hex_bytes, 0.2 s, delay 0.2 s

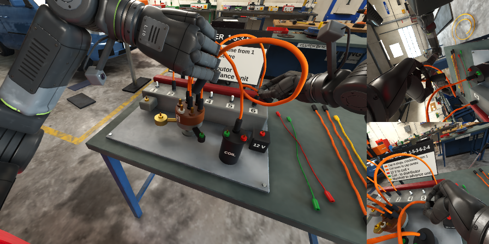R 217 219 394, -66 62 43, 55 1 83, 0, tips 18 38 108, 19 53 109, 7 45 62, -10 43 56, -22 42 51. L 55 107 275, 78 44 45, -50 1 87, 0, tips 18 -36 106, 20 -54 108, 7 -46 62, -10 -43 56, -22 -42 50. Base. Head 0 30. Camera 447, 0 64 77, 100 0 0

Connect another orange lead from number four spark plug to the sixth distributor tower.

7E580F7E480280A803FFF8008008008008008008008008008008008008008008007F07E181E800800800FEE8008008008008008008008008008008008008008008007FC7EE800800800
